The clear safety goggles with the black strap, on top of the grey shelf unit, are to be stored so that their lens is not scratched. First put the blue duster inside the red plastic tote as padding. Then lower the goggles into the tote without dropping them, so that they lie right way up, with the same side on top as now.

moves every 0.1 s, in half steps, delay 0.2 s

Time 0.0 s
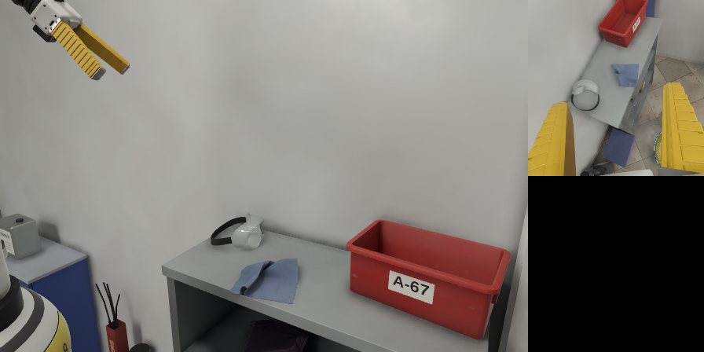C516 R422500446568573506500508400111e384453330

hold
R500504500
R500516500e500516500
R500530500e500532500
R500544500e500544500
R500552500e500544500
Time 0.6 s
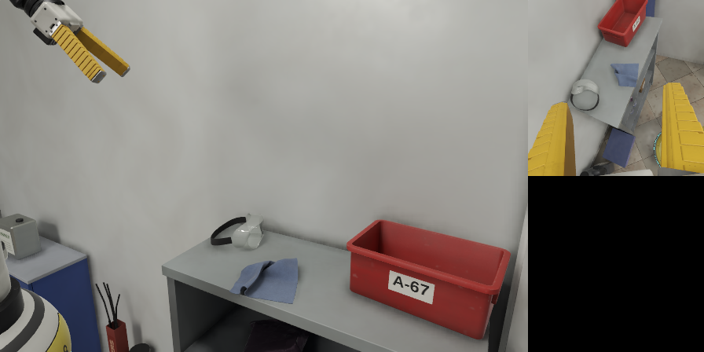C516 R422503446568573506500508400111e384456330

R500554500e500544500
R500544500e500542500
R500540500e500542500
R500542500e500542500
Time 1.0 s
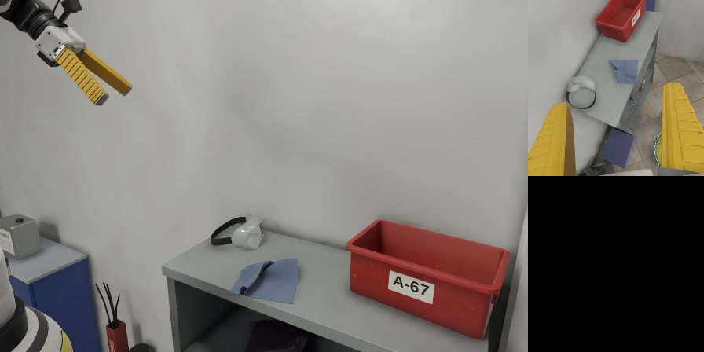C516 R422514446568573506500508400111e384465330

R500542500e500542500
R500540500e500542500
R500542500e500542500
R500542500e500542500
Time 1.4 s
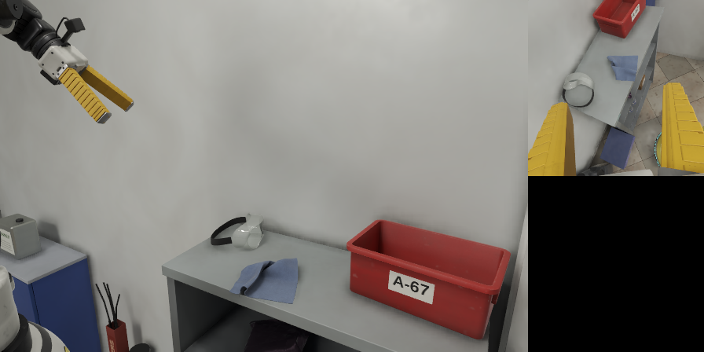C516 R422523446568573506500508400111e384474330

R500534500e500542500
R500522500e500536500
hold
hold
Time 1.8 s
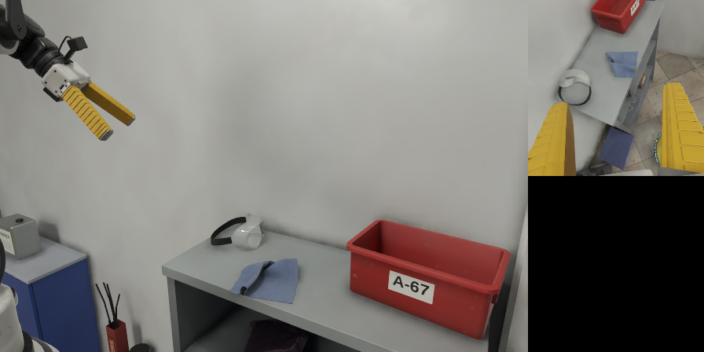C516 R422530446568573506500508400111e384483330

hold
hold
hold
R504504499504508509500
R504506499
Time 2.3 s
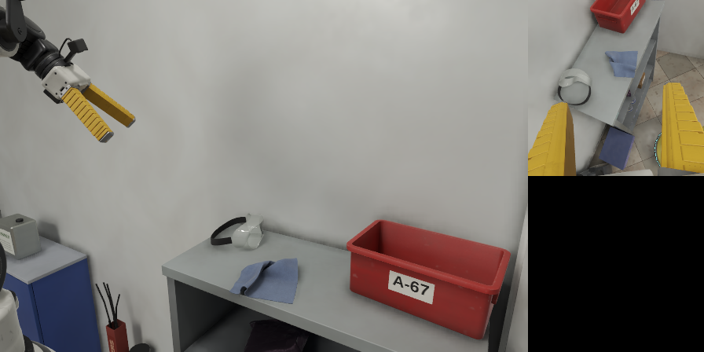C516 R422530446568573506500508400111e384483330

hold
hold
hold
R524524504
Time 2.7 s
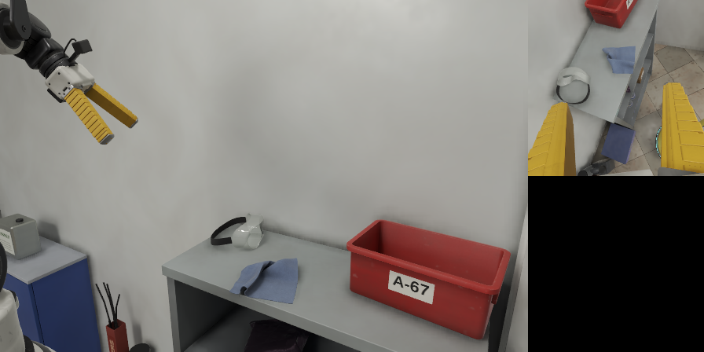C516 R422531446565576505496510401111e383483331

R550550508501502502500
R569568510503506505500
R575574513508510512496
R573570512515522523500
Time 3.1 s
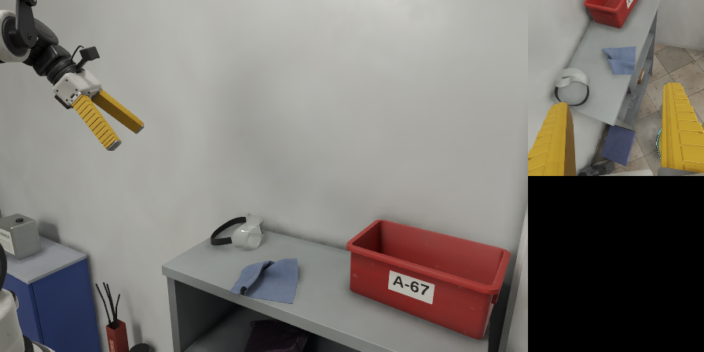C516 R429537446564577505495510401111e378482333

R566562510524534537493
R556548509534544542500
R543532508541548540490
R535526506545552535500
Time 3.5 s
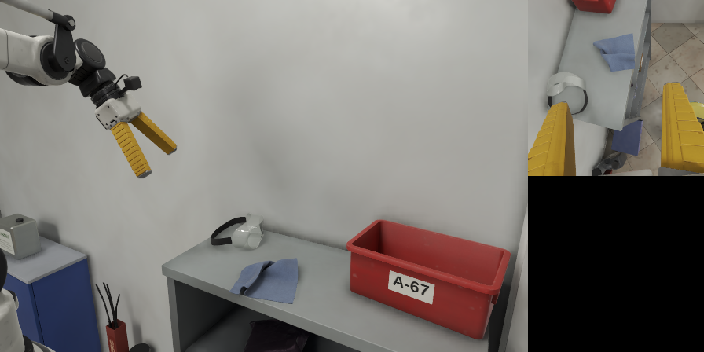C516 R444552449549587504474519405106e372479344

R535526506550554532497
R536526508551554524500
R535522506553554518496
R534522504550556515500
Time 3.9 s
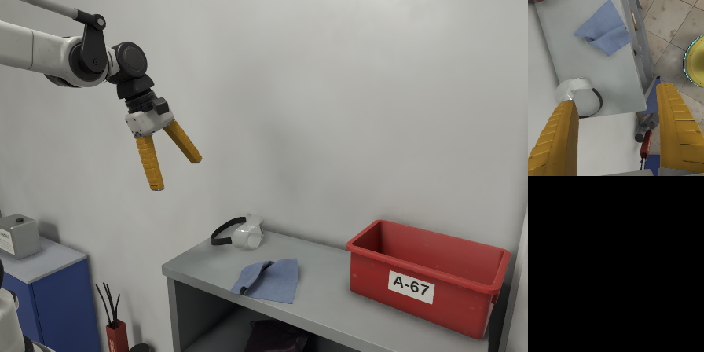C516 R452558450530593520435535433098e368478348

R537524502548562514496
R539524501542564513500
R539524501539566515496
R538526497537566516500
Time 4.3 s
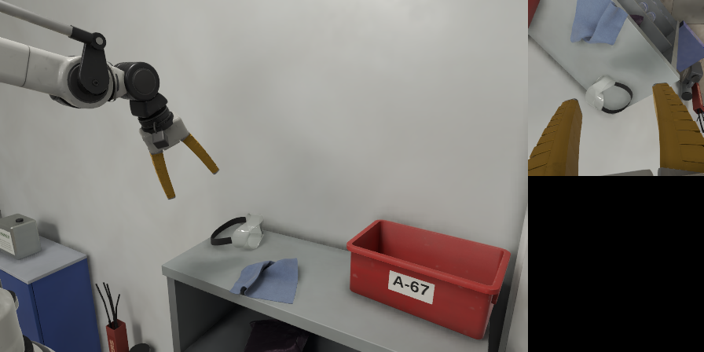C516 R459562451533586539411542481090e365479348

R541526493534564519495
R540526488533564521500
R541526485534564523494
R540528484534564526500
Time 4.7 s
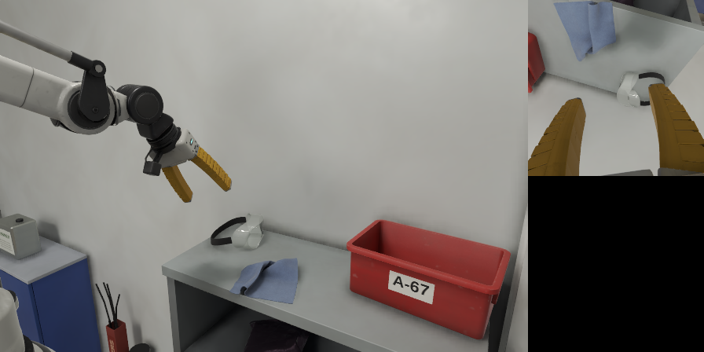C516 R468568450542580543410528535082e367478352

R541532483534566526495
R543532482532566527500
R540532481530566528494
R537532480530564528500
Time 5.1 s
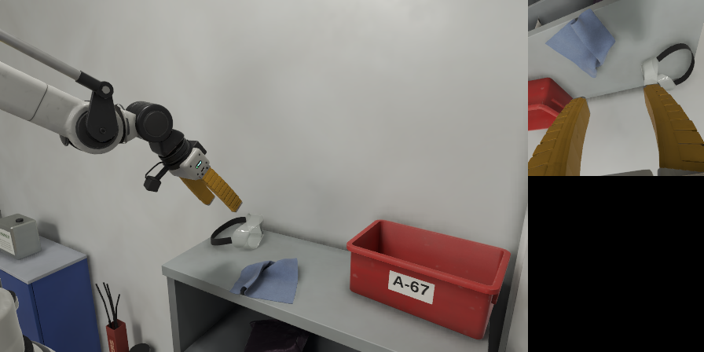C516 R477574447547577542435498576072e372477358

R535532480531564530496
R531532482534562530500
R530530483534562530495
R528528484533564529500
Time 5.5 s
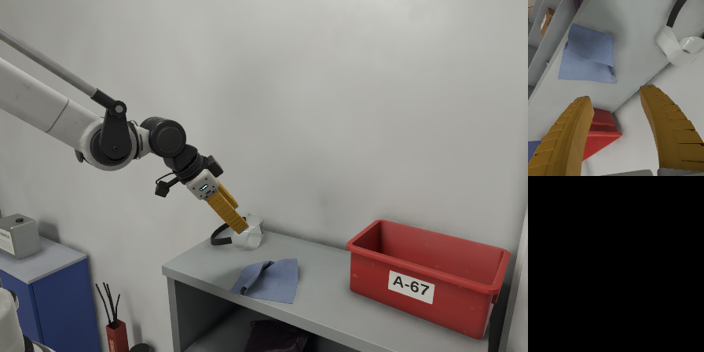C516 R484581443549579538479468593062e379476364

R528528484532564527496
R526526485532564527500
R527526487529566529496
R526526488526566533500
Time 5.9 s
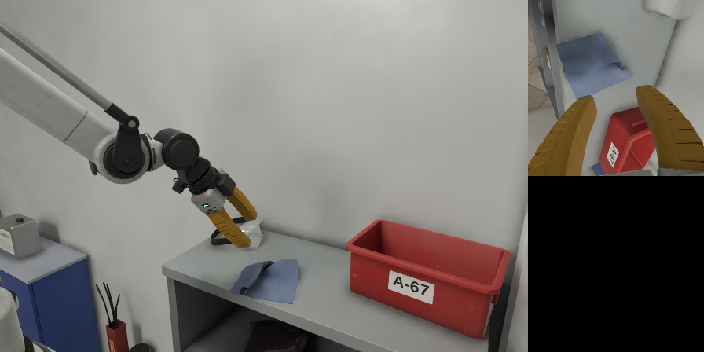C516 R490588439550580535529447580054e386476369

R524526489526566536496
R524524489528562539500
R522522490529558541497
R522522490534554545500
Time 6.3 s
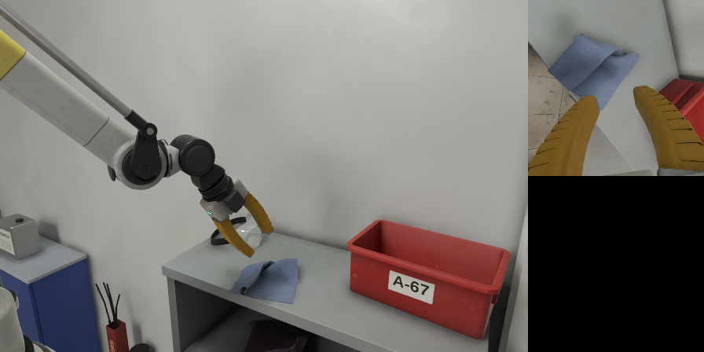C516 R496593437543586529576448539048e394477374

R522522493538550544496
R523522492546548542500
R524522494549544535496
R526522493555542529500
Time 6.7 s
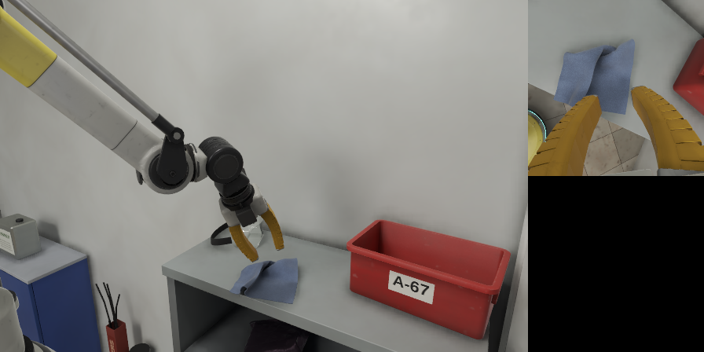C516 R500598435530588537595468499042e405479376

R526520493555538522497
R523516495546530513500
R515512497534522504500
R506508498518512502500
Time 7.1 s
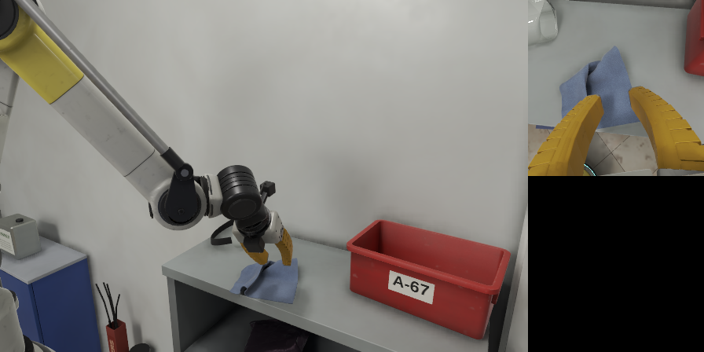C516 R506602434528574561593494464036e417483375

R502502499
R500500500500500500500
hold
R501502502
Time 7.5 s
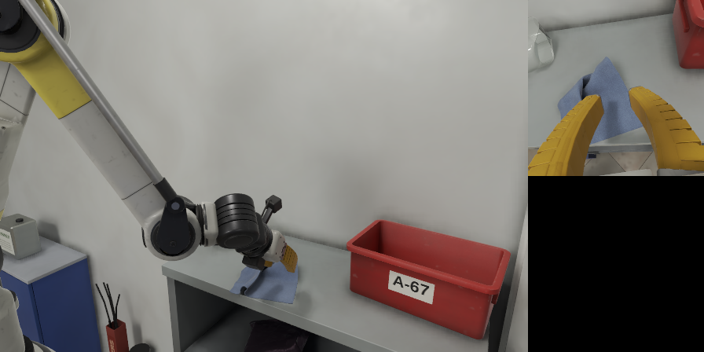C516 R507603433532567567590500457036e420484375

R507520510
R512538518
R518552524
R520554523
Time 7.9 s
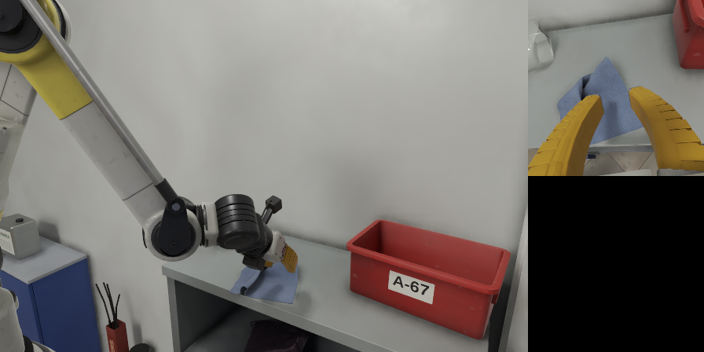C516 R508606435532567567590500457036e425487377

R516548521
R511544517
R508538512
R504528507500500500464
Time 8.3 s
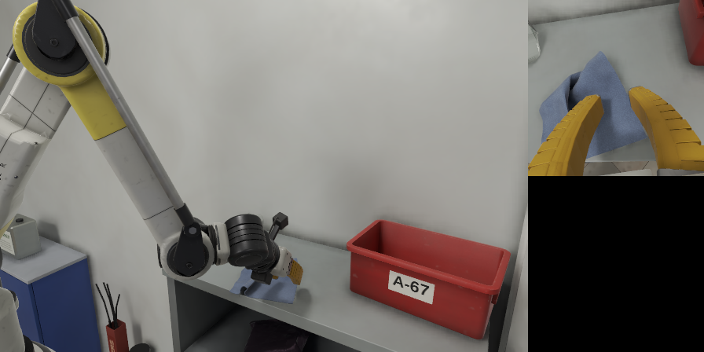C516 R512617439532567567590500457036e435494381

R501514502
hold
R499504498
R501502497
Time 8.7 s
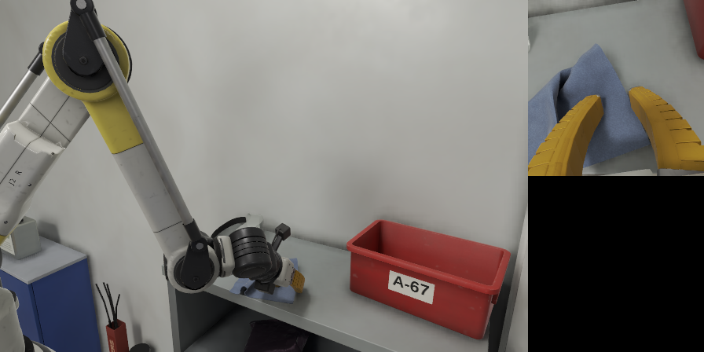C516 R512621441532567567590500457034e439497382

R499500496
hold
R499500498
R499500498
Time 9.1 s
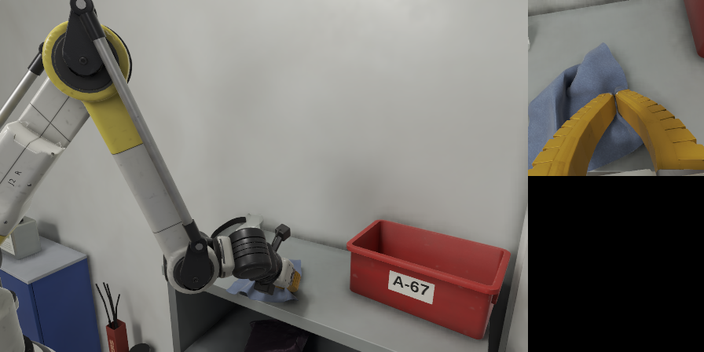C516 R512622440532567567590500457000e439497382

R498500497
hold
R499500498
hold
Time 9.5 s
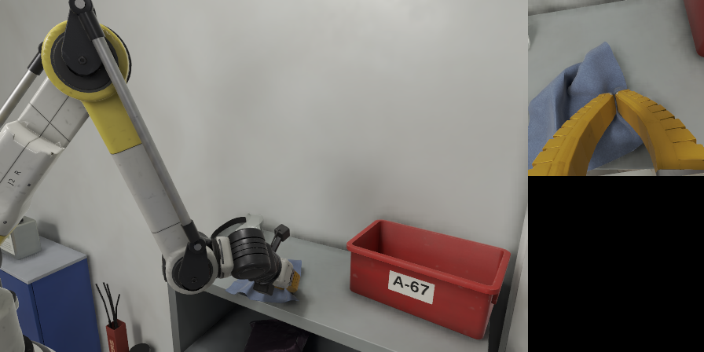C516 R512621439532567567590500457000e439497382

hold
hold
hold
hold
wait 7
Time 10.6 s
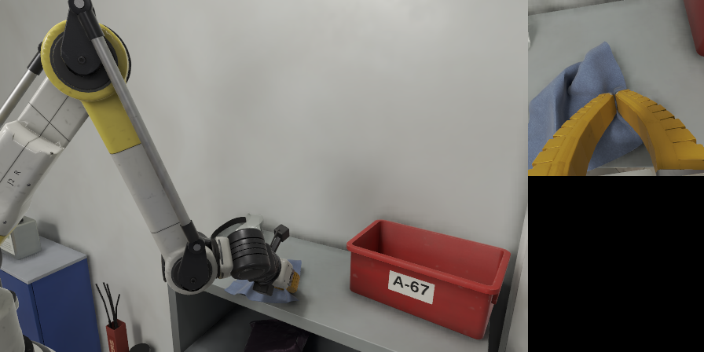C516 R512621439532567567590500457000e439497382

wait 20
R498474501
R495444503
R493424504
R494414506500502500500
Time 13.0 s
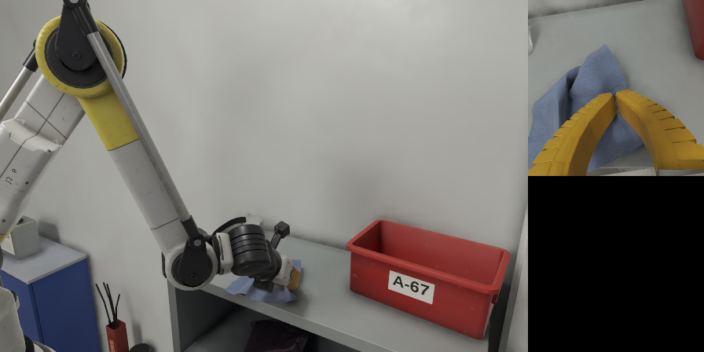C516 R511616440532567567590500457000e434493381

R495410508
R494406506
R494402506
R496398505
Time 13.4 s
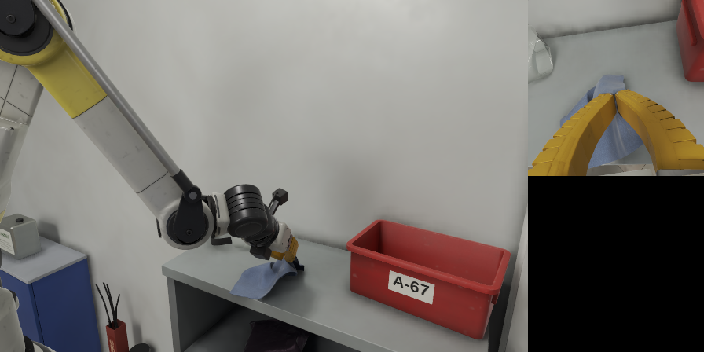C516 R510598441532568566590500456000e417483377

R496400505502502499500
R496398505
R497396507503502498500
R497398507503502498500
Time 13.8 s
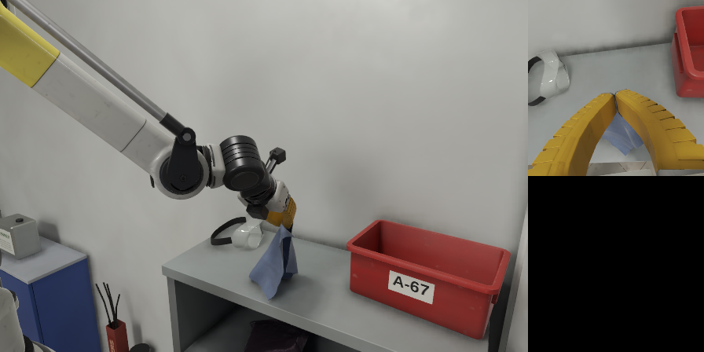C516 R509576442532568565590500455000e400478372

R496404505
R496412505503502498500
R498428504
R501450504
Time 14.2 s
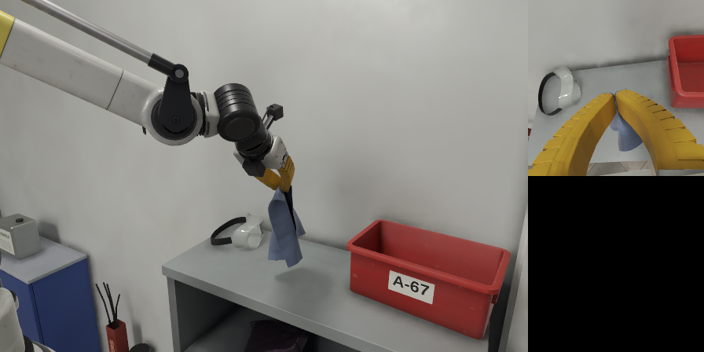C516 R508556442534568565589500454000e388476368

R502472503
hold
hold
hold
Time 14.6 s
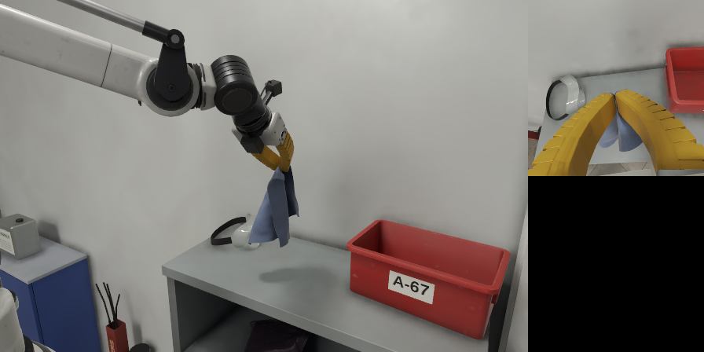C516 R508549443534567566589500454000e385476367

hold
hold
hold
hold
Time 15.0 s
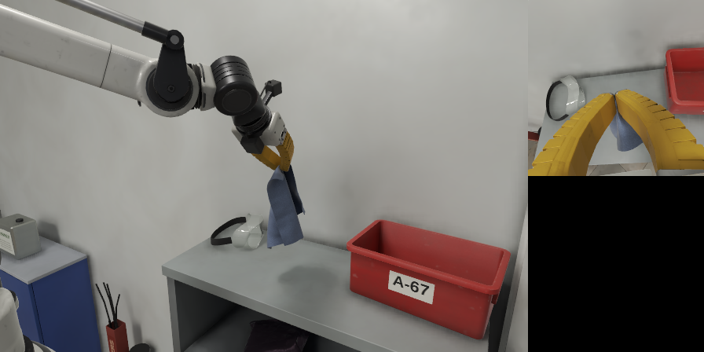C516 R508549443534567566589500454000e385476367

hold
hold
hold
hold
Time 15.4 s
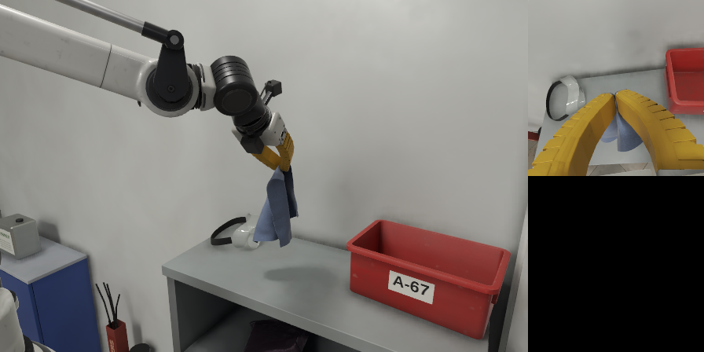C516 R508549443534567566589500454000e385476367

hold
hold
hold
hold
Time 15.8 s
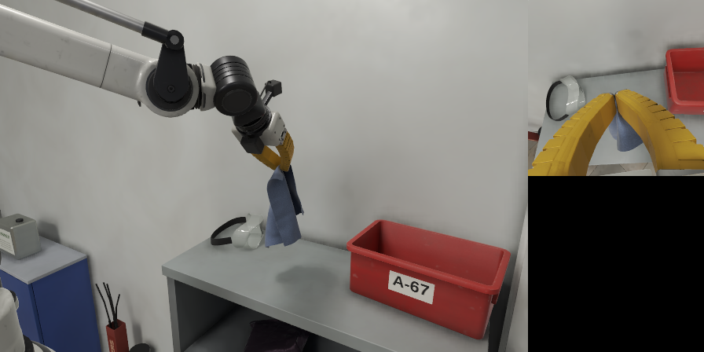C516 R508549443534567566589500454000e385476367

R526480500498506497500
R555458500497512495500
R581446500496516493500
R597446499496520491500
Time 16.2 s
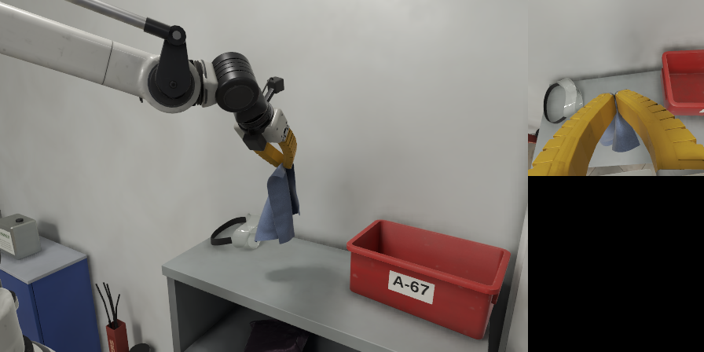C516 R513545443538567564587498451000e387476368

R607452499495522489500
R610460500494524487500
R613474501494524487500
R616484498494524487500
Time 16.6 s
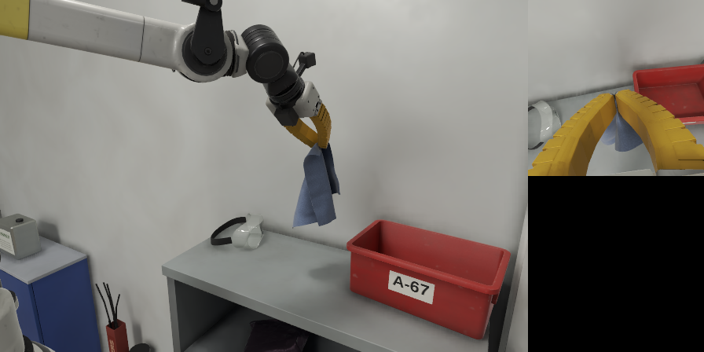C516 R534535443550567555579490439000e397477372

R618494497496524486500
R618502497494526487500
R613512501494526487500
R605524503494524487500
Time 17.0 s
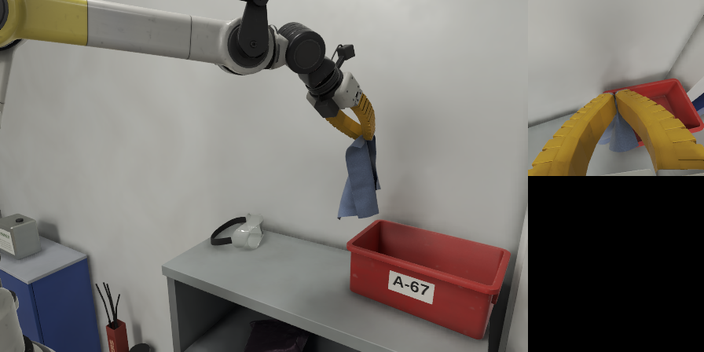C516 R559533442564565542567482428000e413482378

R584550508495520489500
R557574511495516492500
R523588514497512495500
R499596517498506497500
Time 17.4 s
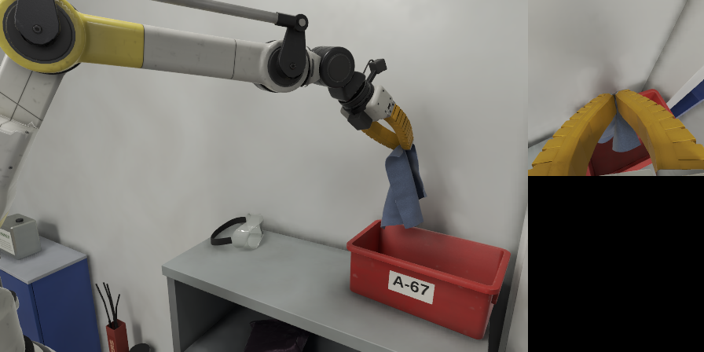C516 R577543444573562530555475420000e426489384

R485596517
R483592511
R497590499496500505500
R514586489495498510500
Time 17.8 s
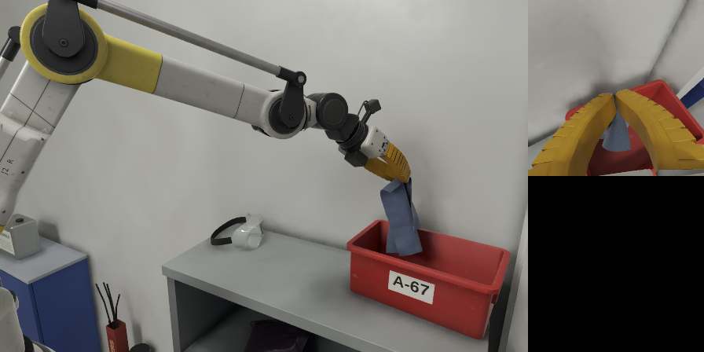C516 R575563447575560528552473419000e430492387

R530576476493496514500
R539566468491496515500
R543564463490496514500
R544562462490496514500
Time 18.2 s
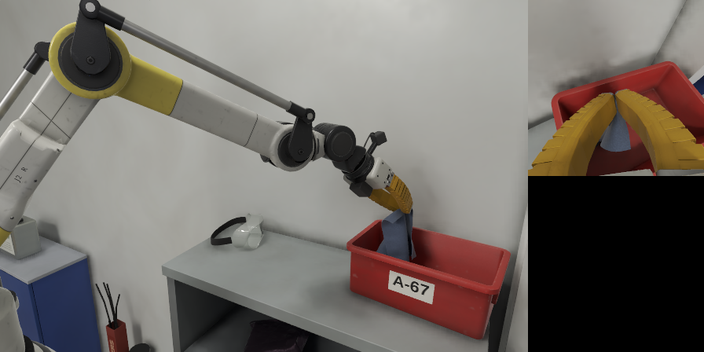C516 R580579443569567527556474421000e439499388

R543558463490496514500
R539556465493496514500
R539554468493496514500
R539554468492498513500
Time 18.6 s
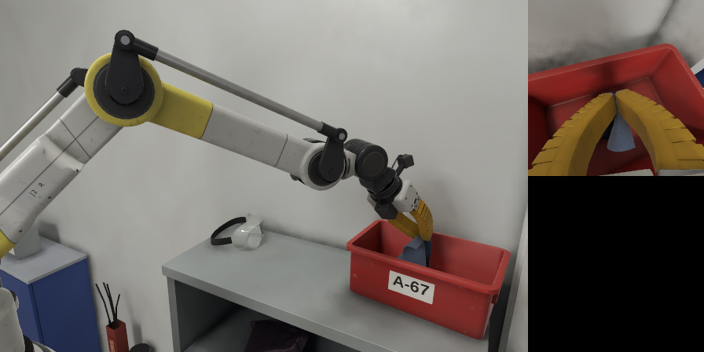C516 R589592435562575524561474425000e450509388

R537552469492498510500
R535550470493498512500
R535550470493498512500
R537552469493498512500
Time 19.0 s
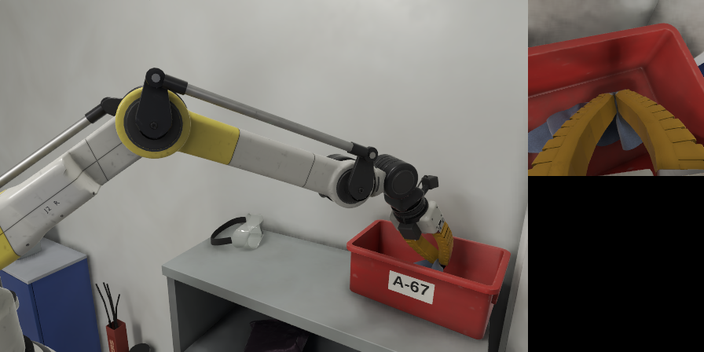C516 R597603428554581521564476427000e459521387

R532546472494498509500
R526536478495498508530
R515520486496498505500
R506508494
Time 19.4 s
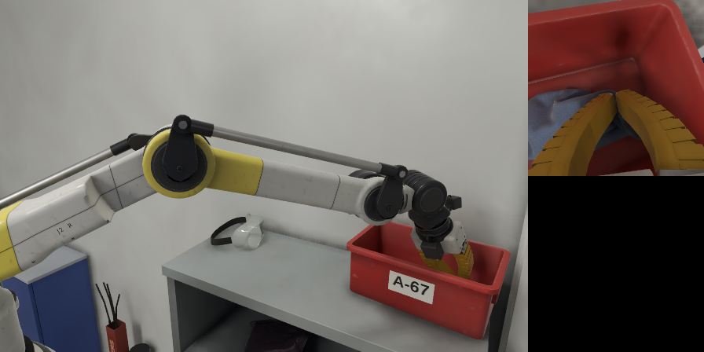C516 R604612423548586518567478430000e467536386

hold
hold
hold
hold
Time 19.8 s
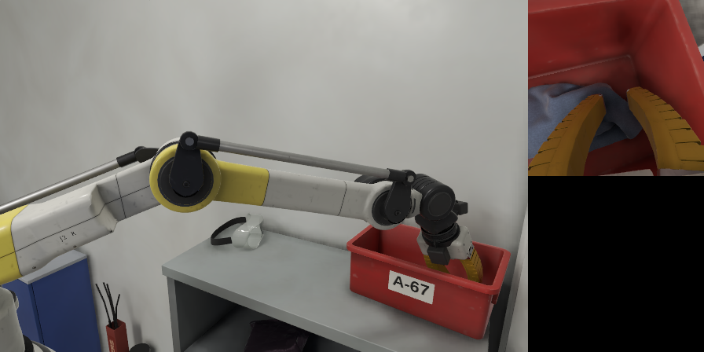C516 R604613422547587518568478430030e468538386

hold
R492470498
R483438496
R471412502
R463406512
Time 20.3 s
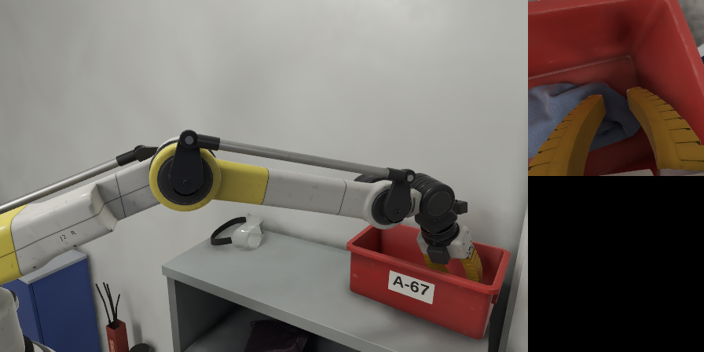C516 R604610422547587518568478430030e466533386

R456404524
R447410532502500499503
R431422545505498497500
R420442557510494493506
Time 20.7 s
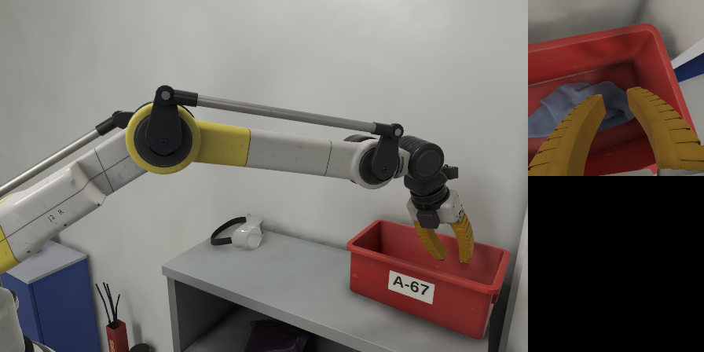C516 R596590425547587518568478430030e457517386

R413470564514490493500
R411494568518486491511
R409508569521486491500
R405512571521484491503
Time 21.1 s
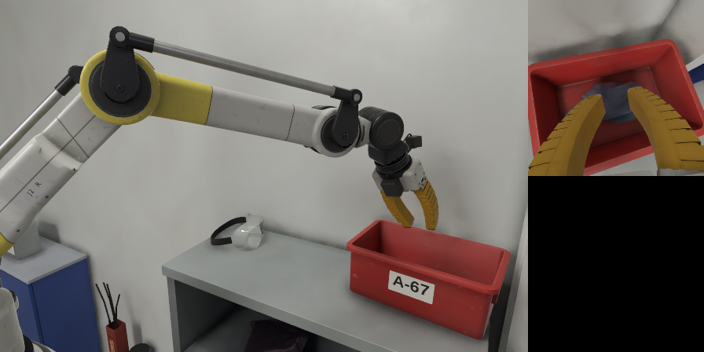C516 R579580437550582527570479432041e442500386

R405512571519484492500
R407514573518484495504
R408514572515482497500
R407514570513482498503
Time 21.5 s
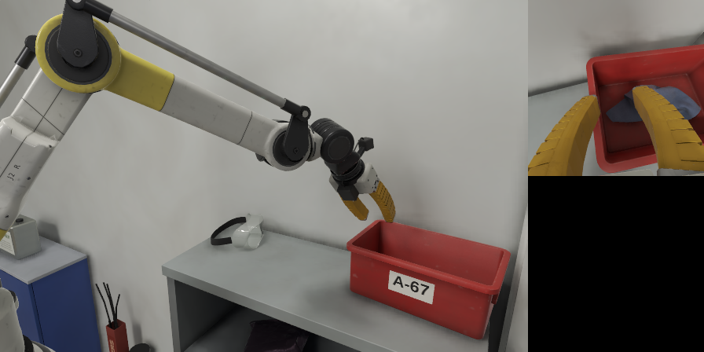C516 R559582451553574543575483437049e431492386

R405512571511482502500
R405512571506482506504
R407514570502480506500
R407514570500480507504
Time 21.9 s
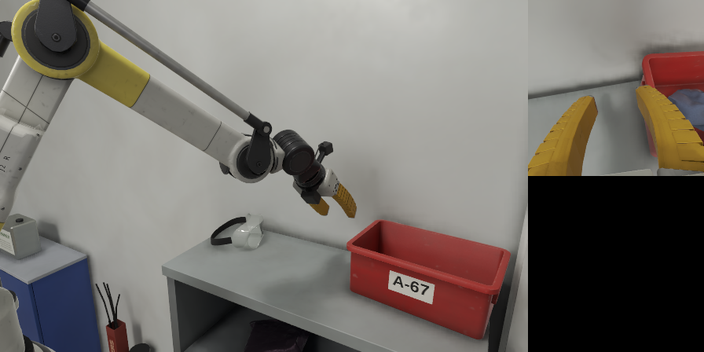C516 R539585466547569555582487445057e423488388

R405514571498480511500
R405514571494480513504
R407514570490478514500
R406514568489478512503
